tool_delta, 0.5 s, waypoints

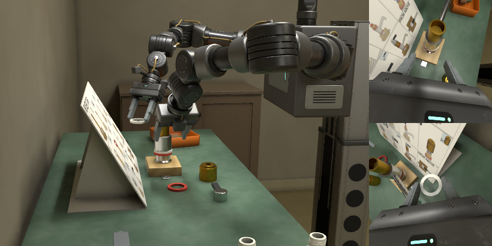R -150 319 1498, -27 79 -55, -90 -1 44, 53. L -37 329 1289, -20 77 60, 95 0 31, 72. Base. Camera 1281, 0 22 98, 100 -1 0

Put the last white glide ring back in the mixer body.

R596384494500500500490 L394495496496498504500 B500500500
